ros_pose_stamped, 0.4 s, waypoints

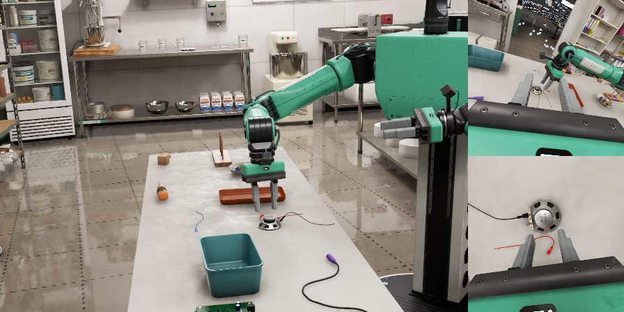R 710 -196 47, 8 11 -99, 82 -57 0, 38. L 600 99 271, 54 -83 -10, -81 -55 20, 42. Camera 1933 719 606, -74 -62 -26, -63 77 -4
right_pose: {position: {x: 0.7103, y: -0.1963, z: 0.0473}, orientation: {x: -0.885, y: -0.461, z: -0.060, w: 0.033}}
right_gripper: {position: 0.0380}
left_pose: {position: {x: 0.5998, y: 0.0990, z: 0.2713}, orientation: {x: 0.686, y: -0.285, z: 0.552, w: 0.378}}
left_gripper: {position: 0.0423}

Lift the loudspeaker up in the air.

right_pose: {position: {x: 0.7277, y: -0.1749, z: 0.0441}, orientation: {x: -0.896, y: -0.440, z: -0.060, w: 0.032}}
